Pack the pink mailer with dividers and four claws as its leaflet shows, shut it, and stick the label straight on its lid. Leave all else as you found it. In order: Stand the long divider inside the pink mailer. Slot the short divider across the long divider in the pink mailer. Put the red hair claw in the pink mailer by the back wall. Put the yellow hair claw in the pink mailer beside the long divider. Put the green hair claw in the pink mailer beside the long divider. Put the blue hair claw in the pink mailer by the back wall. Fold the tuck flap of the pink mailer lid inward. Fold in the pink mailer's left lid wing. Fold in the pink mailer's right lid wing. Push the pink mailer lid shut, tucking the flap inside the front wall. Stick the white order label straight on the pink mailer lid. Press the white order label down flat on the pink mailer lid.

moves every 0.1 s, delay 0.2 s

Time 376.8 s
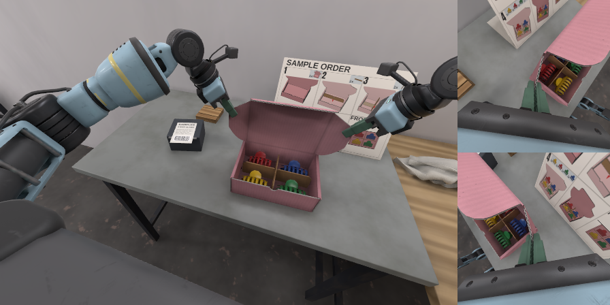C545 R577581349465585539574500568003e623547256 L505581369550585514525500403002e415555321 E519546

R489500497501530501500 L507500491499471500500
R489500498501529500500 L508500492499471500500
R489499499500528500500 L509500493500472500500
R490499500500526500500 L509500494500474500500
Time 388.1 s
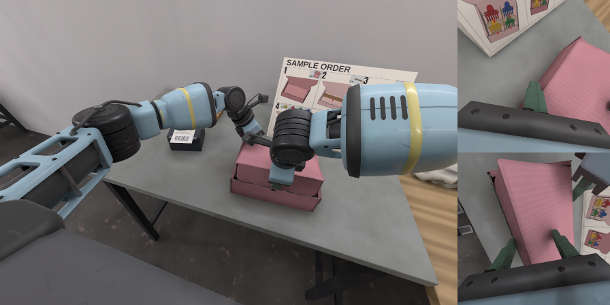C545 R534603332509594534524465590072e591522277 L533614371558582498521483404000e442560324 E519546

R499502493490500502500 L491480507
R499504495493500502500 L485471508501501501500e490481504
R499506496495500501500 L481469505502502502500
R499509496 L472472496504506504500
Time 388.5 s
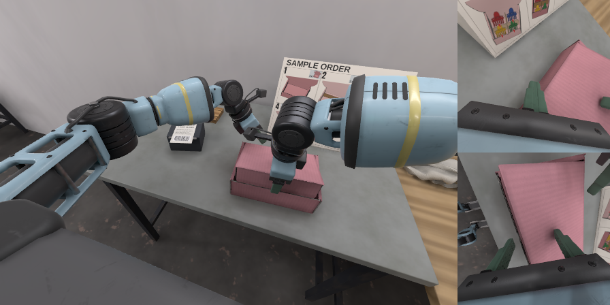C545 R533604329505598520525480595081e591524277 L530609373558582498521483404000e440558324 E519546

R499511497 L463478486506511507500
R499512497 L459482481507512508500
R499512498 L459483480508512508500
R499512498 L459483479508512508500e464482493
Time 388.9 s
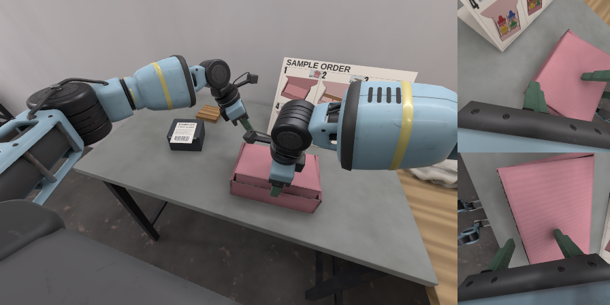C545 R533607328505598517525482595080e591526278 L517597369551586498511491401000e429550325 E519546

R499512499 L460483479507513508500e466482491
R500510499 L460483479507513509500
R500509499 L460484480507512509500
R500507499 L464485483507510507500
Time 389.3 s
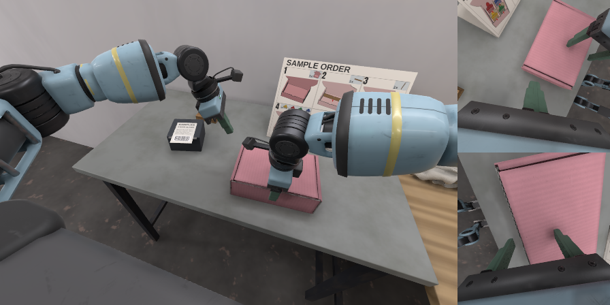C545 R533611328505598517526482595080e591529279 L499590360540592500493503400000e413543321 E519546

R500506500 L471489486505509506500
L484494492503506504500
hold
hold
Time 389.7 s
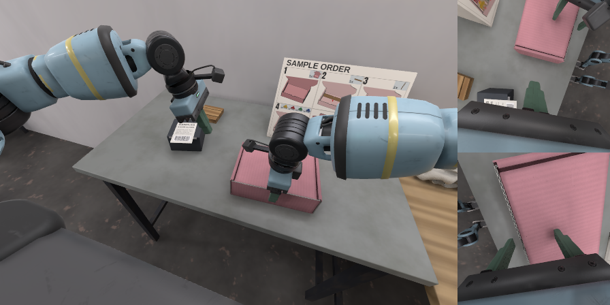C545 R533612328505598518526482595080e591530279 L486584353531595504478511403000e401539316 E519546

hold
L500500501
hold
hold
L500500502
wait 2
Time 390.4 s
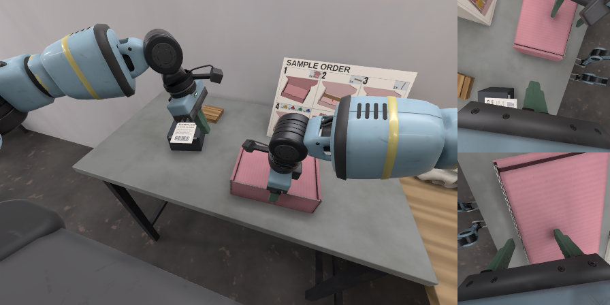C545 R533612328505598518526481595080e591530279 L485584353530595504477511403000e400538316 E519546

hold
R500495500 L488506503506499498540
R501483500 L475512505514498495540
R503473501e505484494 L464515505520497494540
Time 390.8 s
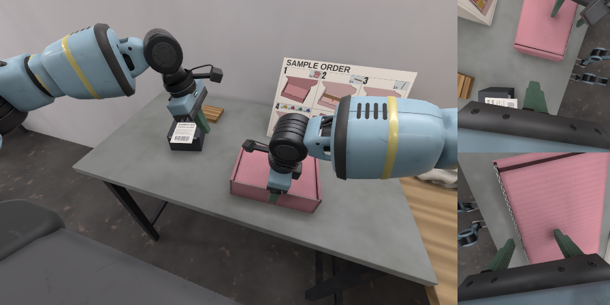C545 R533612328505598518526482595080e591530279 L485584353531595505477512403000e400538316 E519546

R508472501500500501460e508483492 L460517505523497493536
R523479503500500504460 L460519507525497492500
R536486506500500507460 L463520509526497492500
R539490507500500507460 L472520510523497493500
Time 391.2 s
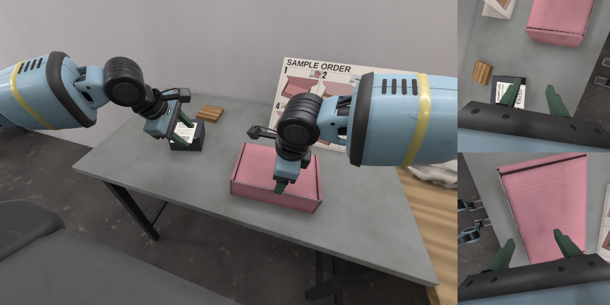C545 R536602328504598517526483595072e593524277 L469591355539586535484543411057e383543303 E519546

R534493506500500506460 L480521511520497494500
R532494506501500506464e524503483 L485521513518498494500e493505488
R537493506501500507500e526504480 L490521514517498495500e496509492
R544492507501500507500e527507478 L495518514515498496500e499509498
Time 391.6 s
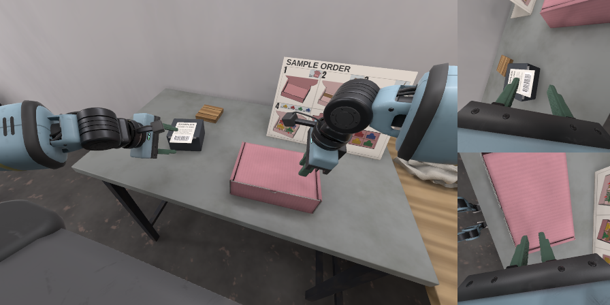C545 R551597331494598517527485595015e606526269 L458599359544565562493571430058e369548287 E519546

R548490508501499508500e525509478 L498517509511499497500e502513500
R548494507500499508500e522512480
R542491507501500507500e517509483 L500500501
R535493506501500506500e512507487
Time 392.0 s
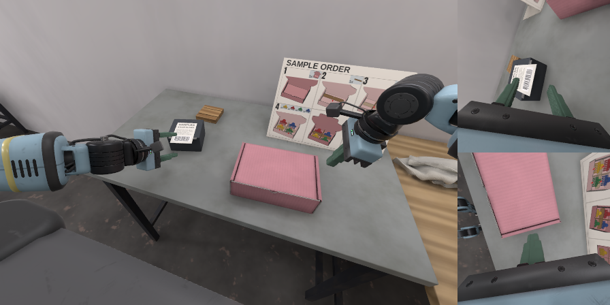C545 R570594335482597518528487595000e618529260 L456607363546551573498582443058e369553286 E519546

R521496504500500504500
hold
R500500500
hold
